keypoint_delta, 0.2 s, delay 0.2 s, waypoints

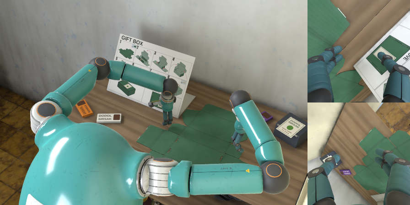R 369 1073 1025, 33 94 7, -91 33 -24, 85, tips 0 -55 146, 12 47 147, -12 47 147. L 45 1222 1351, -8 94 33, -24 -34 91, 86, tips 0 55 146, 12 -48 147, -12 -48 147. Base. Camera 2032, 0 65 76, 100 0 0

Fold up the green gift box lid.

R528572549489502497516495504t500506500i500492500m500492500 L499502502506507488501497510t500496499i500505500m500505500 B500501500
